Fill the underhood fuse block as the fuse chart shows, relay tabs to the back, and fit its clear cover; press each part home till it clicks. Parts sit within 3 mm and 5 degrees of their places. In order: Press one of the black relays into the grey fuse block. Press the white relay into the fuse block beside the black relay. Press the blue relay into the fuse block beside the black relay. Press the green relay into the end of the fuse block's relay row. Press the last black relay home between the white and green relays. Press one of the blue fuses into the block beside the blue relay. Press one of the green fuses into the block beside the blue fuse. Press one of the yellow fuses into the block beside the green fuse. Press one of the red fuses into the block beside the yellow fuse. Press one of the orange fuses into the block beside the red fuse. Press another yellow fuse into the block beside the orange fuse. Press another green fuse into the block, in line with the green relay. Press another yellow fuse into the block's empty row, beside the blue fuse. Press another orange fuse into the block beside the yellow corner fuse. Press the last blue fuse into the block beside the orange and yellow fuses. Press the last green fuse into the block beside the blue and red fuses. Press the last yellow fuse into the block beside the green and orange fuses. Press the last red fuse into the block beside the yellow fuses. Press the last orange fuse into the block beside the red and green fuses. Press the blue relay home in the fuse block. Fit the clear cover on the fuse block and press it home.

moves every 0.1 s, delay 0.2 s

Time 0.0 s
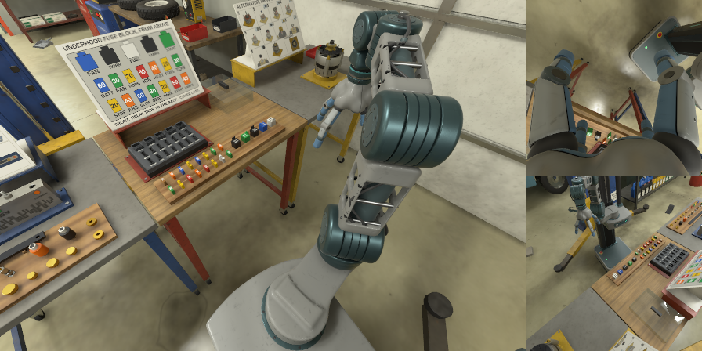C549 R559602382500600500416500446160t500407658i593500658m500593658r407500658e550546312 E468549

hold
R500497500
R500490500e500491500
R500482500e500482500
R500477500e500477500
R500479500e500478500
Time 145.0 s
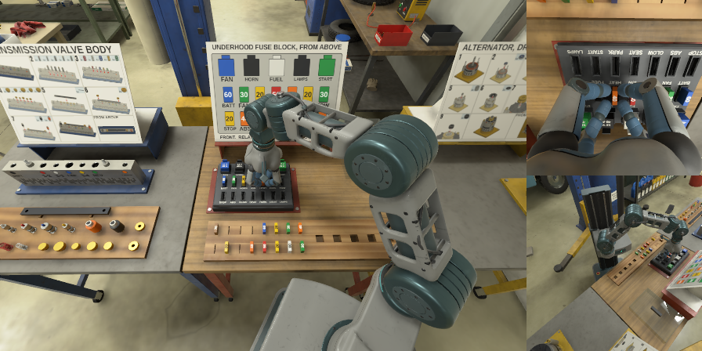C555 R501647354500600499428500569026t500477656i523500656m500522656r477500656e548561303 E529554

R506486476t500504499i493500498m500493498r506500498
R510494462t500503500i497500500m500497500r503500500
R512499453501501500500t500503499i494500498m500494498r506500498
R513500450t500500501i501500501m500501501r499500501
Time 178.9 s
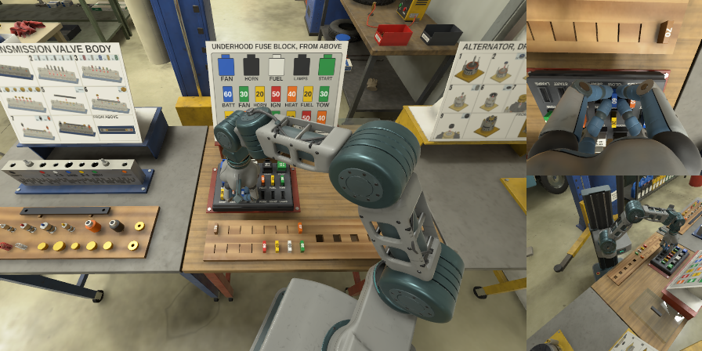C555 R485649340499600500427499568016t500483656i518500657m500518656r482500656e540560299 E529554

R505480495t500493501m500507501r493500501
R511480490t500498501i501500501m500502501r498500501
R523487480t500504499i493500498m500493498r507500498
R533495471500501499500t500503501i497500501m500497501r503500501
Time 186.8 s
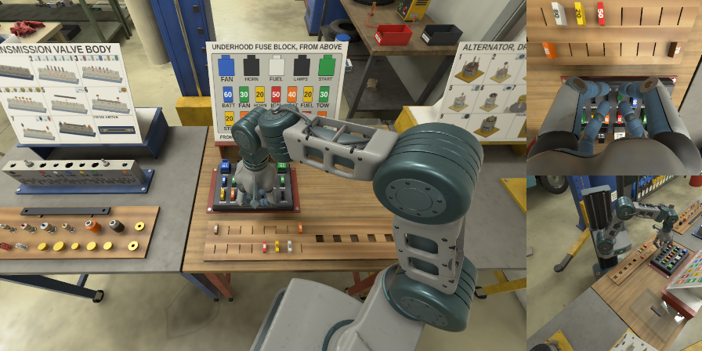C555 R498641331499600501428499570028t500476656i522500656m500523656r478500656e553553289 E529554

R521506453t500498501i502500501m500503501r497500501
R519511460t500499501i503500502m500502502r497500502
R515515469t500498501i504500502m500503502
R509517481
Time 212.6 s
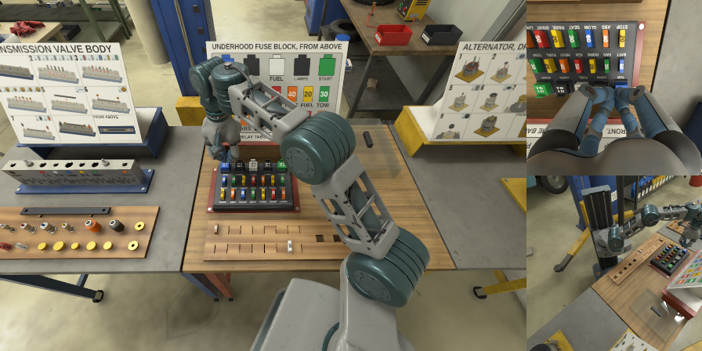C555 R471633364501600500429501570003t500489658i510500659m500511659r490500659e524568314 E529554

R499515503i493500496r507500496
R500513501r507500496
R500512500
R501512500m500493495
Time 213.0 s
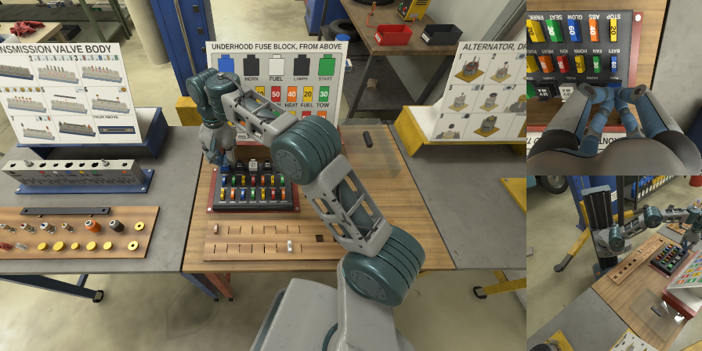C555 R468640366500600500429500570003t500489658i511500658m500511659r489500659e520572316 E529554

R501512500m500493496
R501513501i493500496m500494496
R500514502r506500496
Ri494500497r506500497
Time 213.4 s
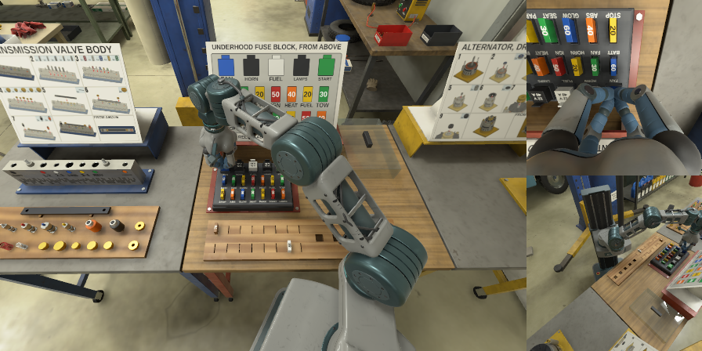C555 R468643366500600501429499570003t500489657i510500658m500511658r490500658e520573317 E529554

R500513502
Rt500513493i479500488m500479488r520500488
Rt500523485i465500474m500465474r534500474
Rt500528481i459500466m500458466r541500466
Ri459500466
R501508502t500502501i498500500m500498500r502500500
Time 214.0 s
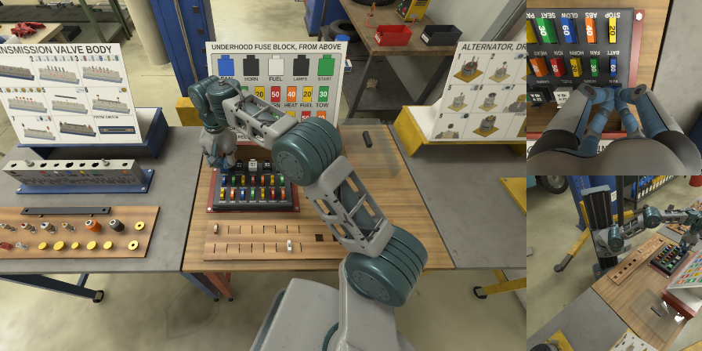C555 R468643366499600501429499570000t500490656i509500657m500509657r491500657e520573317 E529554

R501502502i498500501r502500501
R501495502t500503500m500497500
R501490502t500510495i485500492m500485492r514500492
R501484501t500521486i469500478m500468478r530500478
R501482498t500530479i457500464m500457464r543500464
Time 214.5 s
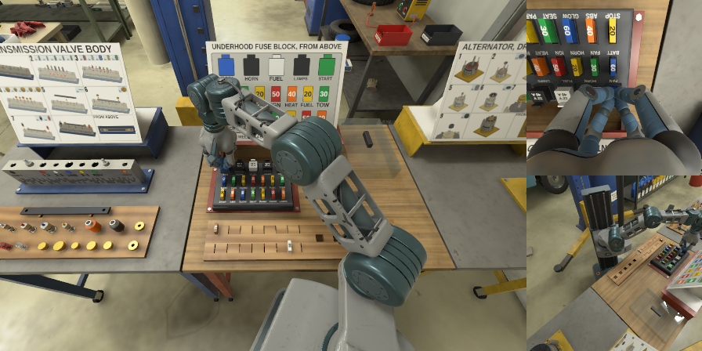C555 R468642366500600500428500570004t500489659i511500659m500512659r490500659e520572316 E529554

R506481494t500525482i463500469m500462469r537500469e507494495
R516480492t500508492i484500486m500483486r516500486
R530481492t500486499i511500497m500510497r489500497
R541485493t500481501i520500500m500520500r479500500
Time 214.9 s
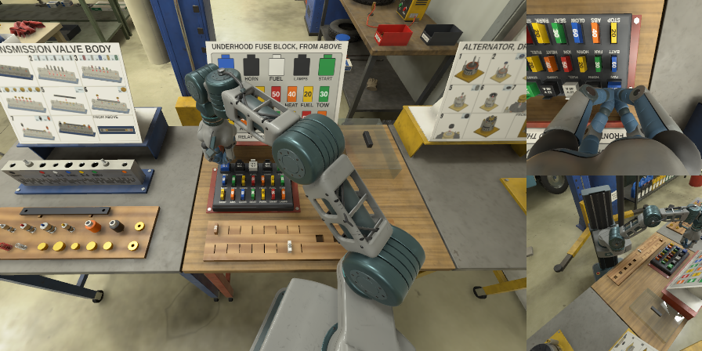C555 R469636365500600500429500570000t500491657i509500658m500509658r491500658e522570315 E529554

R549490495i519500502r481500502
R555495495t500491501
R557498495
R557499496
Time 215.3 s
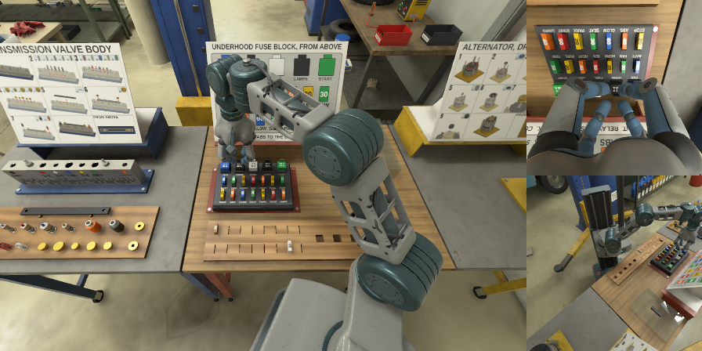C555 R485629362500600501429499570032t500474657i524500657m500525657r475500657e535563310 E529554

R556499496
R556500496
R557500496
R557500497
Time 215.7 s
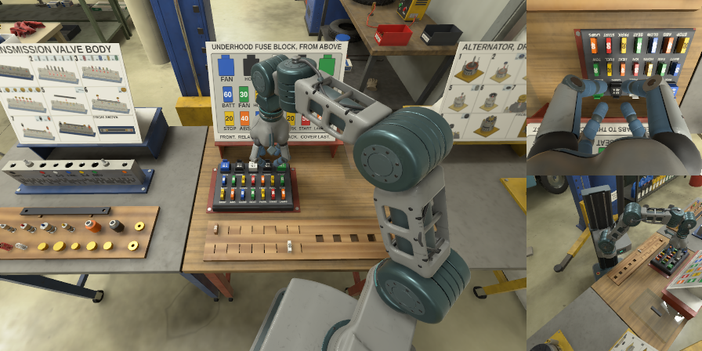C555 R509629361500600501429499570040t500471657i529500658m500529658r471500658e552557303 E529554

R556500496
R556500496e530497484
R557500496
R557500496
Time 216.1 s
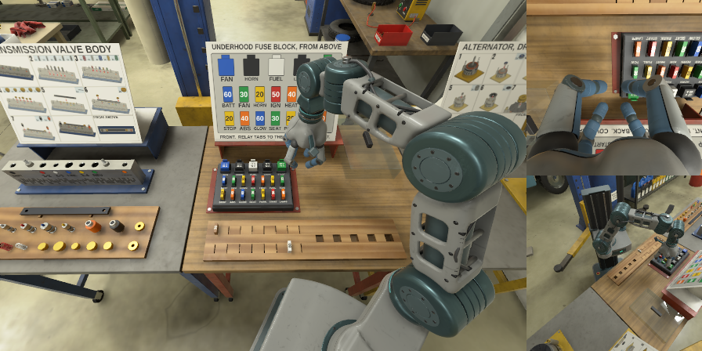C555 R533629359500600500429500570040t500471657i530500658m500530658r471500658e566553296 E529554

R556500497
R556500497
R556500498
R554500501
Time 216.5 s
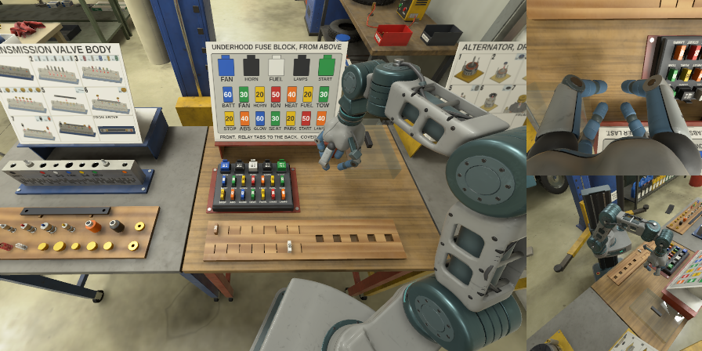C555 R557629358500600500428500570040t500471657i530500658m500530658r471500658e578552290 E529554

R549500506
R544500511
R537500517
R531500522
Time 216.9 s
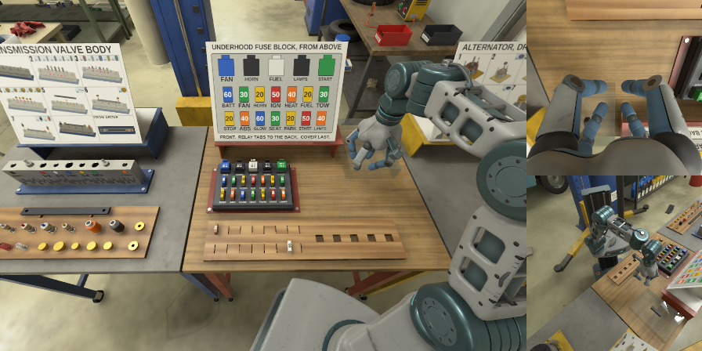C555 R579629359500600500429500570040t500471657i530500658m500530658r471500658e586552288 E529554

R524500527
R519500532
R514501536
R509501541e499525539
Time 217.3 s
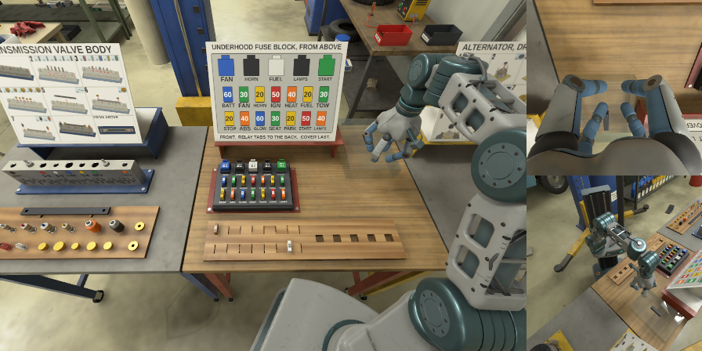C555 R593629367500600500429500570040t500471657i530500658m500530658r471500658e590556296 E529554

R504500544
R501500546
R498501541
R497501530
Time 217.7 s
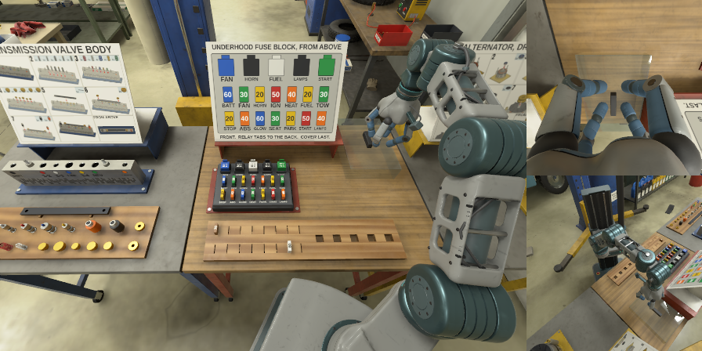C555 R597629384500600499429500570040t500471657i530500658m500530658r471500658e590566312 E529554

R498500517
R499500508
R500500504
hold
